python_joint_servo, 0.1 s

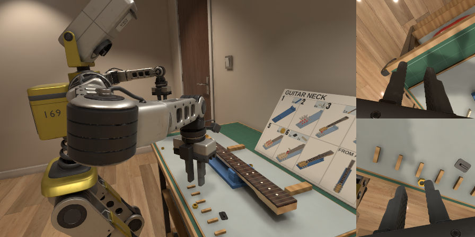R joints 112 94 -122 135 -98 84 17, 275 -343 86, 0 0 -100, 43 -90 0, 25. L joints 98 66 -94 100 -87 93 -110, 438 346 164, 0 0 -100, 60 -80 0, 25. Torso joints 386. Base. Camera 40 -797 402, 38 89 -26, 91 -41 -8
right.servo_j([1.951, 1.638, -2.129, 2.364, -1.718, 1.466, 0.295])
right.gripper.move(0.025)
left.servo_j([1.710, 1.160, -1.640, 1.744, -1.512, 1.619, -1.914])
left.gripper.move(0.025)
torso.move(0.386)
base.move(0.000, 0.000, 0.000)

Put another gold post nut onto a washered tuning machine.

right.servo_j([1.918, 1.674, -2.146, 2.353, -1.759, 1.444, 0.200])
